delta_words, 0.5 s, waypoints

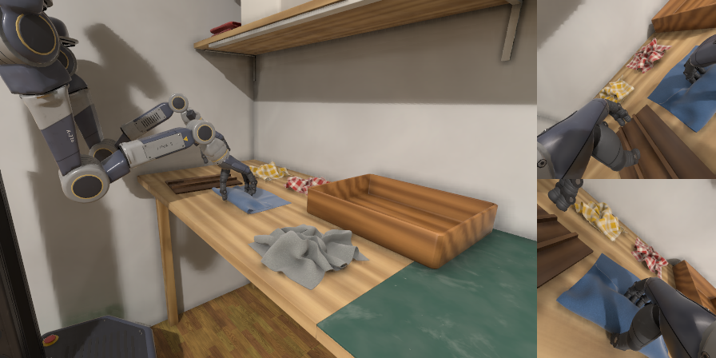R -101 293 880, 1 100 1, 83 -1 56, 65, tips 15 6 125, 21 86 126, 4 86 126, -12 83 121, -27 85 110. L -200 217 1060, 1 100 0, -93 1 -37, 50, tips 15 -14 124, 24 -79 126, 6 -80 125, -10 -40 66, -21 -39 60. Base. Camera 1070, 0 27 96, 100 -1 0

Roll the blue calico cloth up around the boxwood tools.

R left 5 near 4 tipaway 0 close 38t501524497i500486499m500490499r500493500l500494500 L right 0 ccw 1 open 1t500500500i500499500m500500500r500500499l500500500
